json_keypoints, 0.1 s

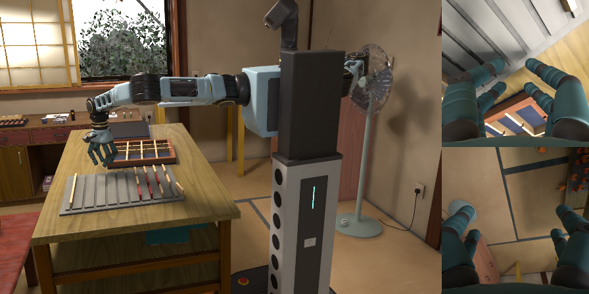R 458 -237 152, 0 0 -100, 25 97 0, 102, tips 18 -59 131, 19 59 131, -19 59 131, -19 -59 131. L 299 649 63, 2 1 -100, 70 72 2, 25, tips 19 20 131, 19 -21 131, -19 -20 131, -19 20 131. Base. Camera -1193 705 587, 89 -32 -31, -34 -94 0
{"right": {"points": [457.2, -237.1, 271.7, 442.1, -296.1, 151.6, 473.2, -178.0, 151.8], "thumb": [18.4, -59.4, 130.9], "index": [18.6, 58.9, 131.2], "middle": [-18.6, 58.9, 131.2], "ring": [-18.6, -59.4, 131.0]}, "left": {"points": [296.8, 647.4, 183.0, 314.6, 664.9, 63.5, 283.4, 632.9, 62.5], "thumb": [18.6, 19.9, 130.8], "index": [18.6, -21.0, 131.4], "middle": [-18.6, -20.4, 131.2], "ring": [-18.6, 20.2, 130.6]}, "base": [0.0, 0.0, 0.000]}

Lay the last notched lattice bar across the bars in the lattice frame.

{"right": {"points": [457.1, -237.1, 271.5, 442.0, -296.1, 151.4, 473.1, -178.2, 151.5], "thumb": [18.4, -59.4, 131.0], "index": [18.6, 58.6, 130.8], "middle": [-18.6, 58.6, 130.8], "ring": [-18.6, -58.6, 130.8]}, "left": {"points": [253.0, 685.3, 182.9, 266.5, 705.0, 63.2, 242.3, 667.5, 62.7], "thumb": [18.6, 19.2, 130.4], "middle": [-18.6, -20.4, 131.1], "ring": [-18.6, 20.0, 130.6]}}
